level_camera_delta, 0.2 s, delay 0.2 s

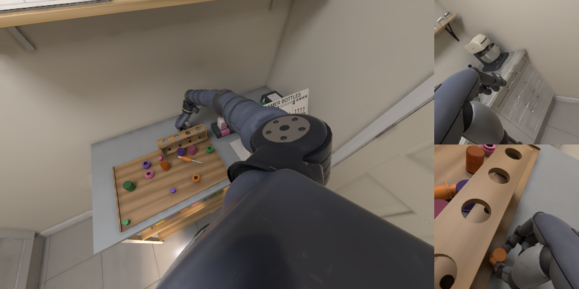R -177 669 538, 21 96 -19, -88 11 -46, 6, tips 15 32 123, 16 61 124, 7 44 63, -10 42 56, -22 41 51. L -553 316 -188, -33 94 10, 90 34 -26, 96, tips 15 12 123, 21 -106 124, 4 -106 125, -13 -107 122, -28 -104 102. Base. Head -54 55. Camera 702, 0 82 57, 100 0 0

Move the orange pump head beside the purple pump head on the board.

R492474511500500500494t501508498i501493498m500500500r500499500l501499501 L500500500 B500500500 E500500
